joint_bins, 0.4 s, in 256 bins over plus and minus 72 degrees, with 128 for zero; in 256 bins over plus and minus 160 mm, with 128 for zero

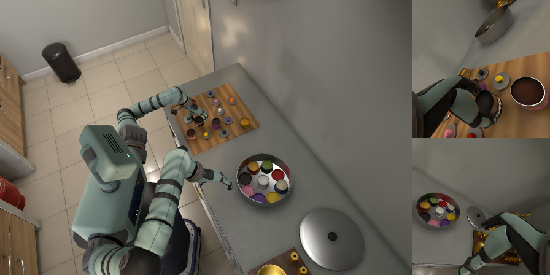R joints 143 46 -88 108 -110 97 -117, 404 22 367, 0 0 -100, 100 0 0, 81, tips 13 -10 103, 18 89 104, 3 90 105. L joints -31 47 49 119 105 -87 2, 264 531 65, 0 0 -100, -99 16 0, 46, tips 13 -10 104, 18 -69 105, 3 -69 105. Torso joints 228. Base. Camera 489 -365 1232, -12 55 -82, 99 8 -9

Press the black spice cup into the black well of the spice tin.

128 128 128 128 128 128 128 255 128 128 128 128 128 128 128 128 128 132 149 128 134 144 124 138 99 128 128 128 128 128 128 128 128 128 128 128 128 128
